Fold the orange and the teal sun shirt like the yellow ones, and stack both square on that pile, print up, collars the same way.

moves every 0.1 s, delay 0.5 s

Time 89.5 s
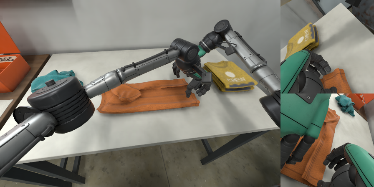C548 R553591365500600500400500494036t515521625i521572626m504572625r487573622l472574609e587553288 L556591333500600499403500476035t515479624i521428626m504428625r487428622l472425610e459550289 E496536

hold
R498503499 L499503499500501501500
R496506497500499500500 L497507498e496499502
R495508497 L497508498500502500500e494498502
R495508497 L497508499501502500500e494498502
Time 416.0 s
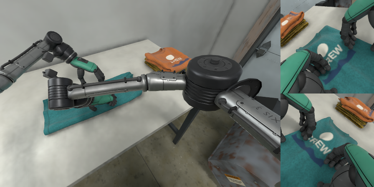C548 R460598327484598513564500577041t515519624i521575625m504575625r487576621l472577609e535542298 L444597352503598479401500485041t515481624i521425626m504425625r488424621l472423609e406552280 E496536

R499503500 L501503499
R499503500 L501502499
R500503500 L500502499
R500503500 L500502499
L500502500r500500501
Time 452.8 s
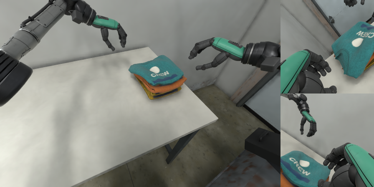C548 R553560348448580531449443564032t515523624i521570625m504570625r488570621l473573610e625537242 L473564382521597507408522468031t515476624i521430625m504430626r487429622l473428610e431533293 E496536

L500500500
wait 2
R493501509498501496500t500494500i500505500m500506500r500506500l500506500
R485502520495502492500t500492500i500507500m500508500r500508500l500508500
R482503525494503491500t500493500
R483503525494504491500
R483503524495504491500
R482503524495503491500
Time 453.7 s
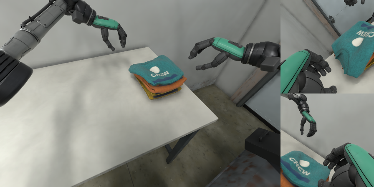C548 R552561348449581530448443564032t515523624i521570625m504570625r488570621l473573610e624539244 L473564383521597507408522468031t515476624i521430625m504430626r487429622l473428610e431533293 E496536

R482503524494503491500
R483503525494503490500
R483504525495503490500
R482504523495503491500
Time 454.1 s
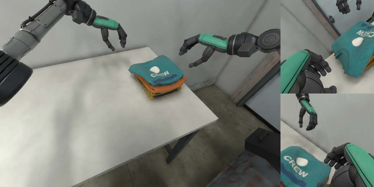C548 R545562358461589524445456571046t515516624i521577625m504578625r488578621l473580610e617547260 L473564383521598507408522468031t515476624i521430625m504430626r487429622l473428610e431533293 E496536

R484506519496503493500
R487509515497503494500
R489511513497503494500
R489510513497504495500
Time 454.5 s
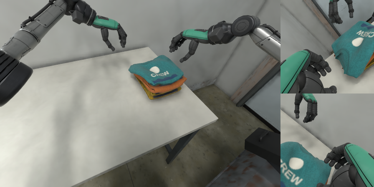C548 R538564369475595517443471577047t515516624i521577625m504578625r488578621l473581610e606548275 L473564383521598507408522468031t515476624i521430625m504430626r487429622l473428610e431533293 E496536

R488510513497504495500
R488510514497503495500
R488510514497503495500
R489510512497503495500
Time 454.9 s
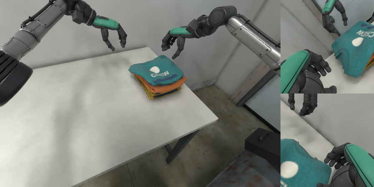C548 R532568377485598511444482581047t515516624i521577625m504578625r488578621l473581610e596547285 L473564383521597507408522468031t515476624i521430625m504430626r487429622l473428610e431533293 E496536

R493505507
R498501502
hold
hold
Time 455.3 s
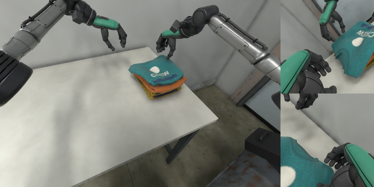C548 R528572383493600506447491584047t515516624i521577625m504578625r488578621l473581610e586546291 L473564383521597507408522468031t515476624i521430625m504430626r487429622l473428610e431533293 E496536

R500500500500500499500
Re502496500
hold
R500499499
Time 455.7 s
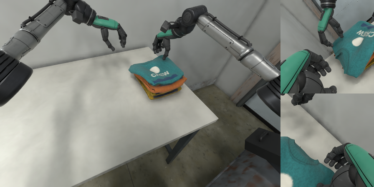C548 R525574385497600504448495585047t515516624i521577625m504578625r488578621l473581610e583545293 L473564383521597507408522468031t515476624i521430625m504430626r487429622l473428610e431533293 E496536

hold
hold
R501501499499500500500
R501504498498500500500
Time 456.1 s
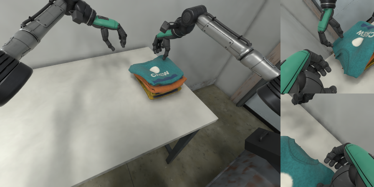C548 R526574385498600504448495585047t515516624i521577625m504578625r488578621l473581610e584544293 L473564382521597507408522468031t515476624i521430625m504430626r487429622l473428610e431533293 E496536

R500505497497500500500
R500504497497500500500
R501504497497500500500
R501504497497500500500
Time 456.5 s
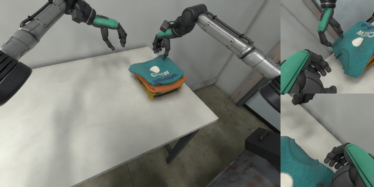C548 R525574385498600504448495585047t515516624i521577625m504578625r488578621l473581610e583544293 L473563382521597507408522468031t515476624i521430625m504430626r487429622l473428610e431533293 E496536

R500504497497500499500
R500504497497500499500
R500504497
R501504498
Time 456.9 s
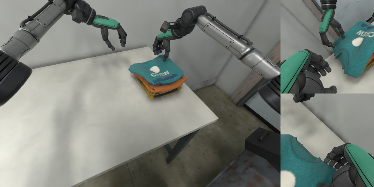C548 R526576384498600500448499586047t515516624i521577625m504578625r488578621l473581610e583544293 L473564382521597507408522468031t515476624i521430625m504430626r487429622l473428610e431533293 E496536

R501504499
R500504500
R500504500
R500504500
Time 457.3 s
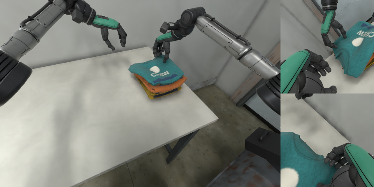C548 R526578383498600496448503586047t515516624i521577625m504578625r488578621l473581610e582545293 L473564382521597507408522468031t515476624i521430625m504430626r487429622l473428610e431533293 E496536

R500504499
R500504499
R500504500
R500503500
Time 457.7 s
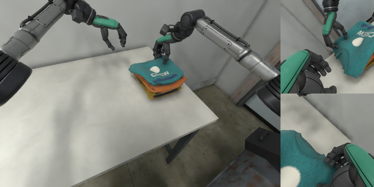C548 R526580382498600496448503586047t515516624i521577625m504578625r488578621l473581610e583546293 L473564382521597507408522468031t515476624i521430625m504430626r487429622l473428610e431533293 E496536

R500504499
R500504499
R500503500
hold
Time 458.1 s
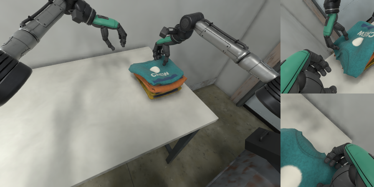C548 R526582382499600496449503586047t515516624i521577625m504578625r488578621l473581610e583546293 L473564382521597507408522468031t515476624i521430625m504430626r487429622l473428610e431533293 E496536

hold
hold
hold
hold
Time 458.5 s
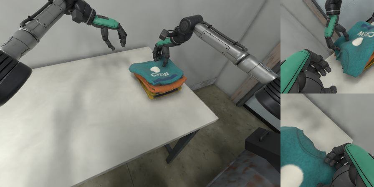C548 R526584382499600496449503586047t515516624i521577625m504578625r488578621l473581610e583547292 L473564382521597507408522468031t515476624i521430625m504430626r487429622l473428610e431533293 E496536

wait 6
R501500500500501500500
R502501500500502500500
R503501500
R504501500500502500500t500500501
R504501500
R503501500499502500500
R503500500
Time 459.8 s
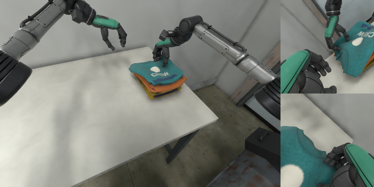C548 R526584382498600496449503586047t515516624i521577625m504578625r488578621l473581610e583547292 L473564382521597507408522468031t515476624i521430625m504430626r487429622l473428610e431533293 E496536

R503500500500502500500t499499500
R504501501
R504501501500502500500
hold
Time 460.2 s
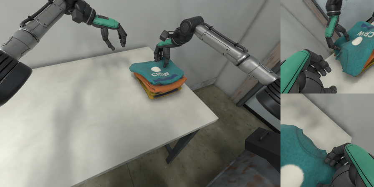C548 R528584382498600495451503587046t515516625i521577625m504578625r488578621l473581610e583547292 L473564382521597507408522468031t515476624i521430625m504430626r487429622l473428610e431533293 E496536

Rt499499499
hold
hold
hold
